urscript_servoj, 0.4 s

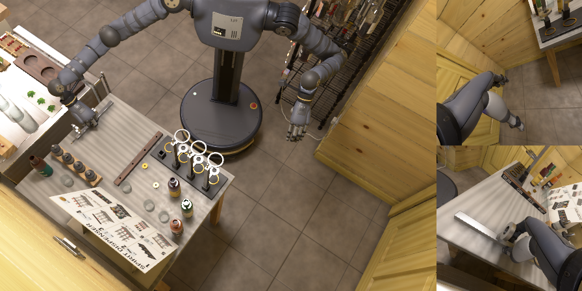R joints 35 54 -20 49 92 -86 -92, 505 -520 15, 0 0 -100, 39 92 0, 9, tips 15 34 124, 24 58 126, 6 58 125, -10 41 58, -21 40 52. L joints -14 52 19 138 47 -85 27, 394 347 145, 0 0 -100, -100 0 0, 96, tips 15 12 123, 21 -106 124, 4 -106 125, -13 -107 122, -28 -104 102. Torso joints 679. Base. Camera 1155 137 1463, -42 -5 -91, -21 98 4
servoj([0.6125, 0.9410, -0.3432, 0.8512, 1.6041, -1.5073, -1.6125]) # right
rq_move(232) # right
set_thumb([0.015, 0.034, 0.124]) # right
set_index([0.024, 0.058, 0.126]) # right
set_middle([0.006, 0.058, 0.125]) # right
set_ring([-0.010, 0.041, 0.058]) # right
set_little([-0.021, 0.040, 0.052]) # right
servoj([-0.2424, 0.9133, 0.3398, 2.4162, 0.8213, -1.4843, 0.4767]) # left
rq_move(0) # left
set_thumb([0.015, 0.012, 0.123]) # left
set_index([0.021, -0.106, 0.124]) # left
set_middle([0.004, -0.106, 0.125]) # left
set_ring([-0.013, -0.107, 0.122]) # left
set_little([-0.028, -0.104, 0.102]) # left
set_torso([0.679])
set_base([0.000, 0.000, 0.0000])

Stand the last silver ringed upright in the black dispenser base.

servoj([0.6101, 0.9477, -0.3400, 0.8693, 1.6065, -1.5114, -1.5982]) # right
rq_move(255) # right
set_thumb([0.024, 0.086, 0.087]) # right
set_index([0.018, 0.028, 0.109]) # right
set_middle([0.004, 0.031, 0.108]) # right
set_ring([-0.010, 0.042, 0.056]) # right
set_little([-0.020, 0.038, 0.054]) # right
servoj([-0.2441, 0.9126, 0.3417, 2.4163, 0.8217, -1.4837, 0.4757]) # left
set_base([0.000, 0.000, 0.0004])
